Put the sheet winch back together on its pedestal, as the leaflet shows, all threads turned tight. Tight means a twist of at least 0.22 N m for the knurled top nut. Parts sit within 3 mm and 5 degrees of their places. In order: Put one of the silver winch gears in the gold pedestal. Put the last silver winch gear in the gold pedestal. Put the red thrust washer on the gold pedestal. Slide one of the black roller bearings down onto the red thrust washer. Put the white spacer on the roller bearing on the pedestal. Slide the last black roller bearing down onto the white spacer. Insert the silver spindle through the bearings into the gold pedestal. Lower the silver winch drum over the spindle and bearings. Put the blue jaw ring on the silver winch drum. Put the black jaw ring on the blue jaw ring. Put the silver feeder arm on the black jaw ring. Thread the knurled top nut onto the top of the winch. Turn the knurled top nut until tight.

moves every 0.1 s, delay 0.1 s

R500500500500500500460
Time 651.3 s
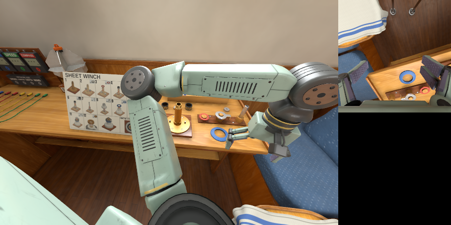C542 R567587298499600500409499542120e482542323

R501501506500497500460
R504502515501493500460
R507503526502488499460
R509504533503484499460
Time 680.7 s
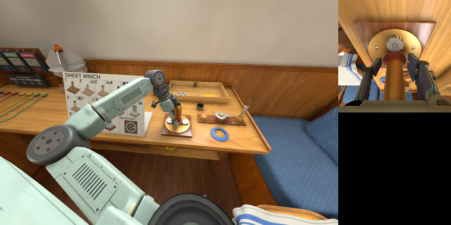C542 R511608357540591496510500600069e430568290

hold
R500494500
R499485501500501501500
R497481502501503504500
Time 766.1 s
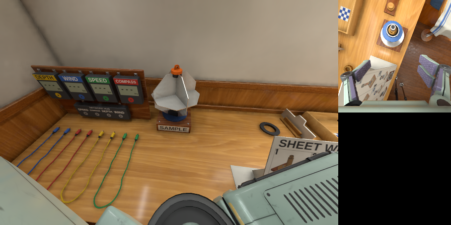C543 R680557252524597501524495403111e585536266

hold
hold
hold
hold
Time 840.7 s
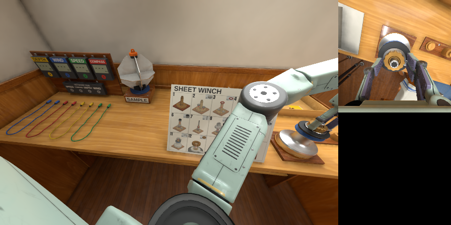C542 R646580323500600500598500522061e561548311

hold
hold
hold
hold
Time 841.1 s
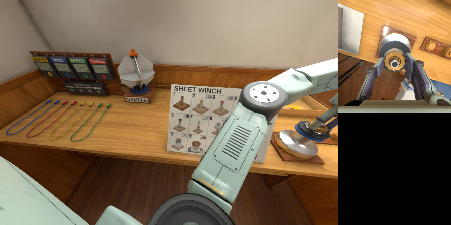C542 R646580323500600500598500521051e561548311

hold
hold
hold
R501500500500511500500
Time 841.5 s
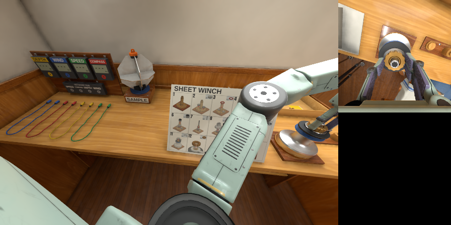C542 R646580323500600500598500521051e561548311

R501501500500532500500
R501501500500548500500
R501501500500554499500
R501501500500554499500
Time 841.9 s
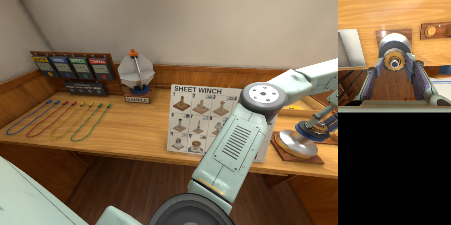C542 R646580323500600500596500473051e562548311

R502501500500554499500
R502501500500555499500
R502501500500555499500
R502501500500554499500
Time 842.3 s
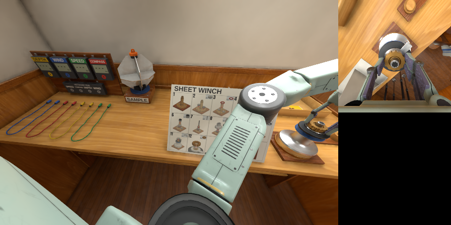C542 R646580323499600500550500413051e562549311

R502501499499554499500
R503501499499555499500
R503501499499555499500
R502501498499554499500
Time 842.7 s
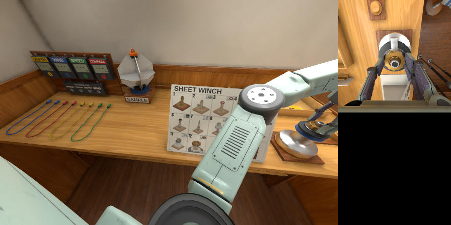C542 R646580323499600501475500403051e562550312

R502501498499554500500
R502501498499555500500
R502501498499554500500
R502501497499554500500
